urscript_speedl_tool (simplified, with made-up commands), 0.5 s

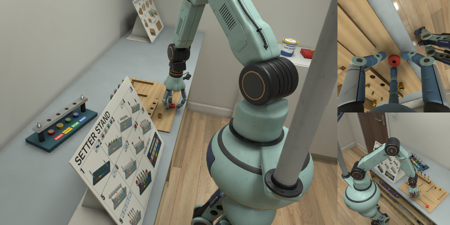R 83 662 1059, 0 100 0, 27 0 -96, 41, tips 0 -28 147, 25 14 146, -24 14 147. Base. Camera 688, 6 56 83, 99 -10 0

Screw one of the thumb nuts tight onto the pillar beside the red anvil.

speedl(in_tool([0.000, 0.000, 0.002, 0.00, 0.00, 0.00]), a=5)
rq_move(203)
set_thumb([0.000, 0.015, 0.000])
set_index([-0.008, -0.004, -0.001])
set_middle([0.010, -0.006, -0.001])
set_base([0.000, 0.000, 0.000])
